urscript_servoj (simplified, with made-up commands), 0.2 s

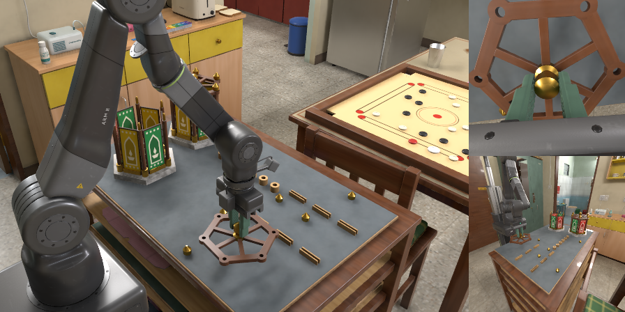R joints 12 34 110 0 36 -7, 414 -140 105, 0 -1 -100, -8 -100 0, 25. Torso joints 505. Base. Camera -136 -717 830, 57 61 -55, 74 -68 0
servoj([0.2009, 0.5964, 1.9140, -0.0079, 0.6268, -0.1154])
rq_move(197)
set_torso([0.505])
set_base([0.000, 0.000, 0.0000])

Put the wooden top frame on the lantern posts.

servoj([0.0659, 0.5199, 1.9249, -0.0017, 0.6972, 0.0572])
rq_move(255)
set_base([0.000, 0.000, -0.0001])
